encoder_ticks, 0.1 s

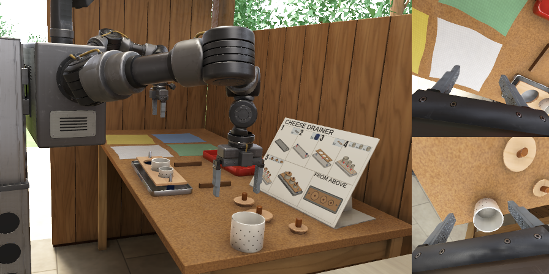R joints 118 64 -124 122 -76 5 -115, 410 -427 132, 0 1 -100, 99 -16 0, 107. L joints 119 43 -132 74 -75 26 -62, 577 480 201, 0 0 -100, 3 -100 0, 80. Torso joints 714. Base. Camera -161 -1194 458, 51 84 -19, 86 -51 6
3385,2776,632,3438,1189,2104,735,107,3398,2538,544,2889,1199,2338,1348,80,714,0,0,2048

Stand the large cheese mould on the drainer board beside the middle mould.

3382,2828,621,3372,1171,2099,622,110,3397,2538,544,2888,1200,2338,1347,80,714,0,0,2048
